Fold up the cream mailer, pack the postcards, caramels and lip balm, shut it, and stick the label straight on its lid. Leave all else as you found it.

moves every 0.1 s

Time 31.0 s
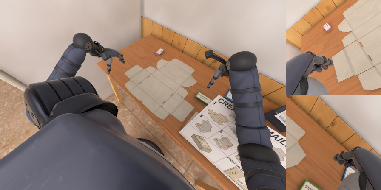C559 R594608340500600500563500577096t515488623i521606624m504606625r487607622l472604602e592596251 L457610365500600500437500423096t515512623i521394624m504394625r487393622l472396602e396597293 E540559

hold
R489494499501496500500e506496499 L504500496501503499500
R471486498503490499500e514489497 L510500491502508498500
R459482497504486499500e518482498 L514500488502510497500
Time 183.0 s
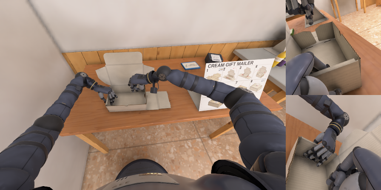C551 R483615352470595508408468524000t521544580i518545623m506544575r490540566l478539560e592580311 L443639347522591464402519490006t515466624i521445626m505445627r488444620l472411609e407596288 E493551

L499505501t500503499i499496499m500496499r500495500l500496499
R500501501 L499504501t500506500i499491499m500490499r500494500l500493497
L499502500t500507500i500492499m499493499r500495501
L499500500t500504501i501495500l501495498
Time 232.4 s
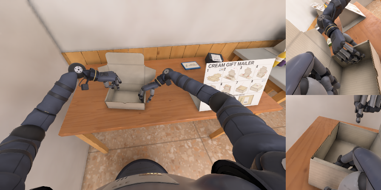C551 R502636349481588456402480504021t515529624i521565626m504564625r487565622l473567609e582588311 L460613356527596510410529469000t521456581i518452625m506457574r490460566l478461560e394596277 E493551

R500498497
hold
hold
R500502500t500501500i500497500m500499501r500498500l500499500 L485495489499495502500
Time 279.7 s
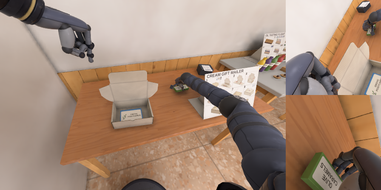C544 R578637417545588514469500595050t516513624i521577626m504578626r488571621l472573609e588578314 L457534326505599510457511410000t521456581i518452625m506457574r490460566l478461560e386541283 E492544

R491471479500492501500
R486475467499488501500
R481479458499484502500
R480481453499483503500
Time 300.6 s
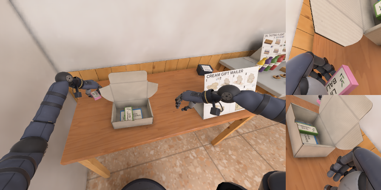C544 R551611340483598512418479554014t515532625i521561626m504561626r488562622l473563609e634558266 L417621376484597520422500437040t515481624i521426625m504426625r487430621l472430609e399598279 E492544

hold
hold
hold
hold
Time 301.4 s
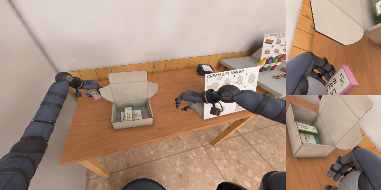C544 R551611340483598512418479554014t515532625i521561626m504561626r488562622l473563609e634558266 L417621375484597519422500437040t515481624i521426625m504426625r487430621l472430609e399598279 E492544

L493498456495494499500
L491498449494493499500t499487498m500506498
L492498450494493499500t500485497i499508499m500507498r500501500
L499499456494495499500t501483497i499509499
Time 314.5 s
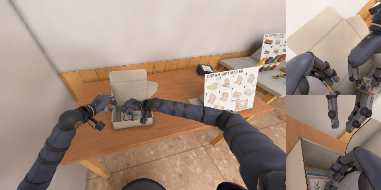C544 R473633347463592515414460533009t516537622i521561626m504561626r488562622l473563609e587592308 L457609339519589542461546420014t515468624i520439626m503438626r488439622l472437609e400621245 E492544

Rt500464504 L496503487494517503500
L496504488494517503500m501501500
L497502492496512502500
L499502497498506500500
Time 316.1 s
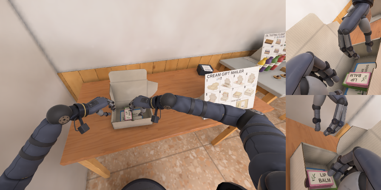C544 R490618339469594514414467537028t515521626i521563626m504564626r488564622l473566609e603584302 L457611333524593529440538429014t515468624i520439626m504439626r488439622l472437609e391613246 E492544

R550487497498505496500t500509499 L534521520500510500500
R550488499497505496500 L535522522500511500500
R547488503497505496500 L529523520500509500500
R544489509498505497500 L521525517501506500500
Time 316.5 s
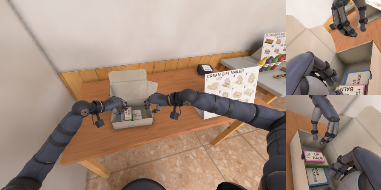C544 R509613338475596513415472544019t515530625i521563626m504564626r488564622l473566609e618574291 L470619340528593525431537438014t515468624i520439626m504439626r488439622l472437609e399616256 E492544

R541491517499505498500e520479480 L513525514501504500500
R539492524500505499500 L507525511
R537493530500505499500 L503522507
R536495535500506500500 L501517503
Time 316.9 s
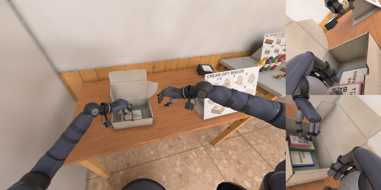C544 R529609349479597514418475552019t515530625i521563626m504564626r488564622l473566609e624567284 L475631347529593524428537442014t515468624i520439626m504439626r488439622l472437609e404618258 E492544

R531496539500505500500 L500512501
R525497542500503500500 L499515500
R515498546501500501500 L500518501499500500500
R506500549501497501500 L500521501t499509503
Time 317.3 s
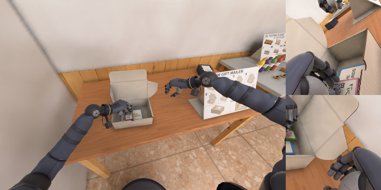C544 R540607368478596515421473555019t515530625i521563626m504564626r488564622l473566609e622568289 L475633348529592525428539442004t516458621i520439626m504439626r488439622l472437609e404619258 E492544

R497500550501494501500 L501521501t499513504
R489502550501493502500 Lt499518506
R479503543501491502500e462508536 Lt498522507
R469502533501490502500 Lt498526507
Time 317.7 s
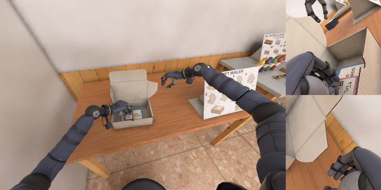C544 R535607387474596513416470546019t515530625i521563626m504564626r488564622l473566609e607573304 L475634348530592525428539442000t517453619i520439626m504439626r488439622l472437609e404619257 E492544

R462501520502490501500 Lt498529508
R457502509502489501500 Lt497532507
R459503498501492501500 Lt497535507
R465503487500496501500 Lt497537507
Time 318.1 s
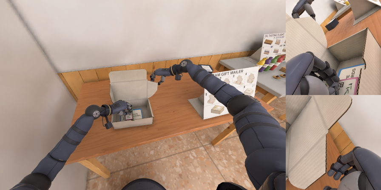C544 R517607391470595511411468532019t515530625i521563626m504564626r488564622l473566609e593575313 L475634348531592526429540443001t516455620i520439626m504439626r488439622l472437609e404619257 E492544

R478502486e502500499 Lt497539506
R491502494e503497499 Lt497541506
Lt498542505e505505495
Lt498543505
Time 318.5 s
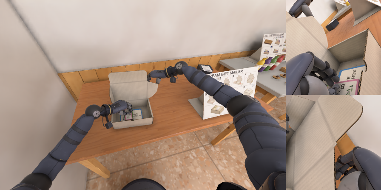C544 R511607386469595511411467531019t515530625i521563626m504564626r488564622l473566609e593575313 L475633348531592526429540443004t516458622i520439626m504439626r488439622l472437609e405620258 E492544

Lt498543504
R500501503 Lt498544503
hold
Lt499543503
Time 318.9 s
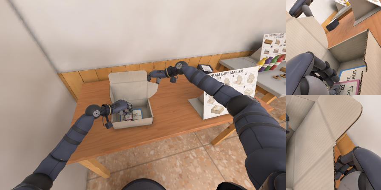C544 R511607386469595511411467531019t515530625i521563626m504564626r488564622l473566609e593575313 L475633348531592526429540443005t516459621i520439626m504439626r488439622l472437609e405620257 E492544

R499502504
R498503505
hold
Lt499543505
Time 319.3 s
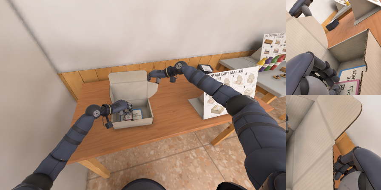C544 R511607387469594511411467531019t515530625i521563626m504564626r488564622l473566609e592575313 L475633348531592526429540443005t516459621i520439626m504439626r488439622l472437609e405620257 E492544

R500502503
hold
R503502498t500502500i500499500m500499500r500497500l500497500 Lt499543504
R513503484500498500500t500507498i500496499m500498499 Lt500543503
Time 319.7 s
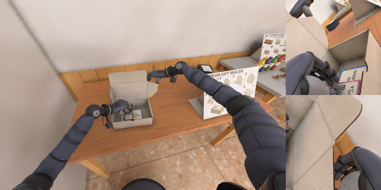C544 R512607387469595511411467531018t515530625i521563626m504564626r488564622l473566609e593575313 L476633348531591526429540443005t516459622i520439626m504439626r488439622l472437609e405620258 E492544

R524506472500496500500t500502500i500499500m500499500
R530510468500497502500t500507498i500496499m500497499 Lt499543503
R527512471501499505500t501511497i499494498m500496499 Lt499542504
R513511475501500507500t500498500i499500500m500499500e525506474 Lt499542504
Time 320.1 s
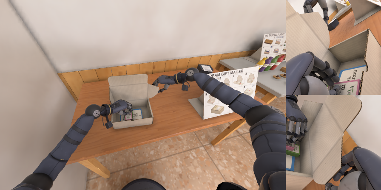C544 R523610373465593512411464527007t515539623i521560625m504561625r488561622l473563609e608578301 L475633348531592526429540443006t517459621i520439626m504439626r488439622l472437609e405620257 E492544

R498510479502501508500t500494502i500501501
R488508482502504509500 Lt499543504
R481505485503508510500
R476501490504511510500t500499500i501502500
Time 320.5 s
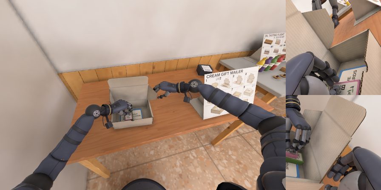C544 R520613365454587518419451531012t515533625i521559625m504561625r488561622l473563609e614581293 L475633348531592526429540443006t516460622i520439626m504439626r488439622l472437609e405620257 E492544

R474498494504512509500
R478498497503510507500i501503501
R483500498502508504500i501504501
R485500498501506503500
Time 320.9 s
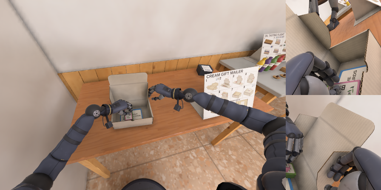C544 R511612362449581530430441541013t515533624i521560625m504561625r488561622l473563609e615580292 L475633348531592526429540443006t516460622i520439626m504439626r488439622l472437609e405620258 E492544

R484500498501505503500
R482500500502507503500i500504501
R479500503503511503500
R479501506503514503500i499500500
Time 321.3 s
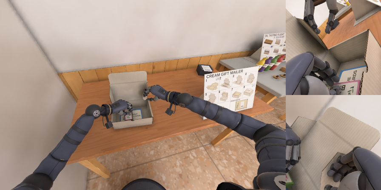C544 R504611361449577538438437546014t515533624i521563626m504559624r488561622l473563609e610593289 L475633348531592526429540443006t516460622i520439626m504439626r488439622l472437609e405620258 E492544

R478501510503517504500i500498499e458560485
R477501514503519503500m500503501e448557485
R479501517503519502500 Lt500542503
R481501519502519502500
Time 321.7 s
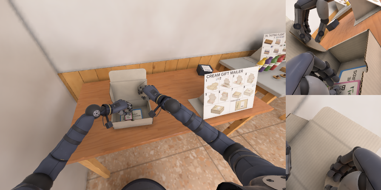C544 R495610366457573554454431557013t515533624i521561625m504559625r488561622l473563609e590616283 L475633348531592526429540443006t516460622i520439626m504439626r488439622l472437609e405620258 E492544

R485501520502519501500
R489501520502518500500m499503502
R492501520501516500500m499504502e457513497
R495502518500515500500e469505504
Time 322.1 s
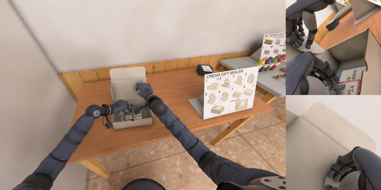C544 R491610373471571565471429565013t515533624i521561625m504560625r488561622l473563609e568626279 L475633348531592526429540443006t517459621i520439626m504439626r488439622l472437609e405620258 E492544

R498501513500510500500e482501504
hold
hold
R499503504i499501501
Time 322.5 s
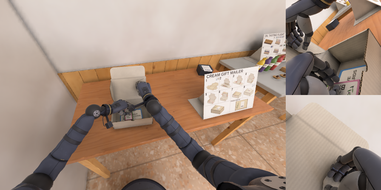C544 R491609376477570567477429566012t515533624i521560625m504560625r488561622l473563609e563627280 L475633349531592526429540443006t517460621i520439626m504439626r488439622l472437609e405620258 E492544

R499503503499500499500m500504501
R504502492497496498500 Lt499542504
R510502478494491497500m500504501
R514502471491488496500
